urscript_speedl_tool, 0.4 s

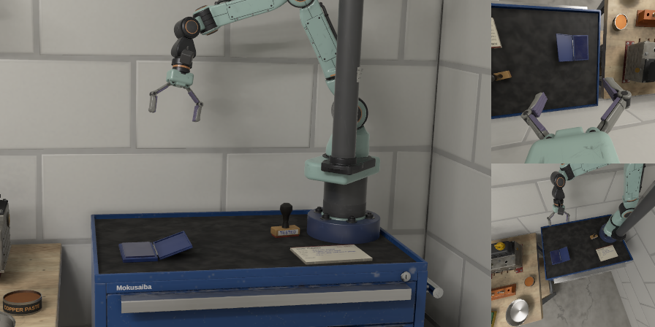R -150 249 1780, -11 94 -31, -89 -23 -40, 92. Camera 526, 1 19 98, 100 -3 0

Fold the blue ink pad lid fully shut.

speedl(in_tool([0.018, -0.011, 0.052, -0.14, -0.05, 0.02]), a=5)
rq_move(0)
